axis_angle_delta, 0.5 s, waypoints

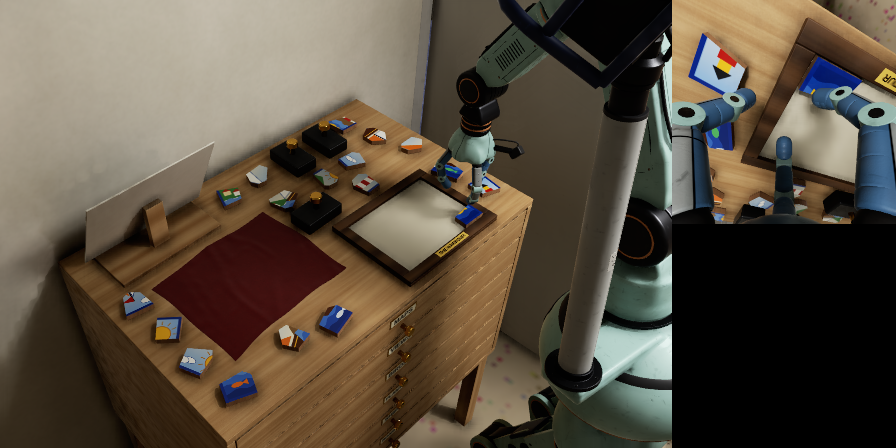R 362 33 55, -1 0 -100, -9 100 0, 60, tips 0 -38 146, 33 19 146, -33 19 147. Base. Camera -433 910 1027, 60 -41 -69, -56 -83 0

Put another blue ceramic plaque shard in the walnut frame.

position: 10.0 -3.9 -1.1; rotation: -0.02 0.00 -1.00 14.5; gripper: 6.0; thumb: 0.0 0.0 0.0; index: 0.1 0.0 0.0; middle: 0.0 0.0 0.0
